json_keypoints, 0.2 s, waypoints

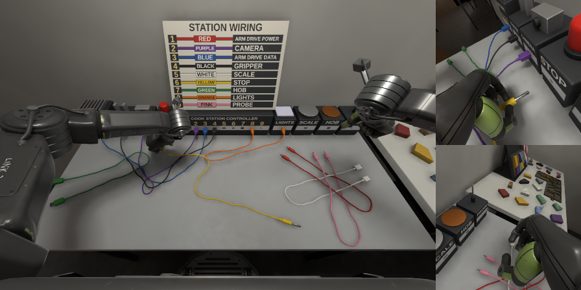R 477 -420 1026, 34 3 -94, 8 -100 0, 11, tips 17 28 106, 18 66 108, 6 43 74, -10 40 66, -21 39 59. L 533 219 863, 24 -1 -97, 2 -100 2, 1, tips 18 -35 106, 18 -57 108, 7 -45 63, -10 -43 56, -22 -42 51. Base. Head 0 51. Camera 100 -1 1411, 62 0 -78, 0 -100 0
{"right": {"points": [436.4, -423.1, 1138.8, 475.8, -403.9, 1026.0, 478.4, -435.3, 1025.9], "thumb": [17.4, 28.2, 106.1], "index": [17.5, 65.8, 107.7], "middle": [6.5, 43.5, 74.0], "ring": [-9.8, 40.2, 65.8], "little": [-21.5, 38.8, 59.3]}, "left": {"points": [503.5, 220.3, 978.9, 533.0, 208.3, 862.7, 532.7, 229.1, 862.3], "thumb": [18.1, -35.0, 106.0], "index": [18.4, -56.8, 107.9], "middle": [6.6, -44.8, 62.8], "ring": [-10.5, -43.1, 55.9], "little": [-21.8, -41.7, 50.9]}, "base": [0.0, 0.0, 0.000], "head": [0.002, 0.897]}

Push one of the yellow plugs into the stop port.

{"right": {"points": [436.0, -423.4, 1138.9, 475.5, -404.3, 1026.1, 478.0, -435.5, 1026.0], "thumb": [16.8, 28.4, 105.8], "index": [17.5, 65.8, 107.6], "middle": [6.5, 43.5, 73.7], "ring": [-9.9, 40.2, 65.8], "little": [-20.7, 39.0, 59.2]}, "left": {"points": [506.2, 223.2, 977.8, 536.1, 211.8, 861.7, 535.7, 232.0, 861.4], "thumb": [19.1, -49.0, 98.0], "index": [21.4, -42.8, 98.9], "middle": [6.6, -44.7, 62.6], "ring": [-10.6, -43.2, 55.6], "little": [-21.3, -41.7, 51.2]}}
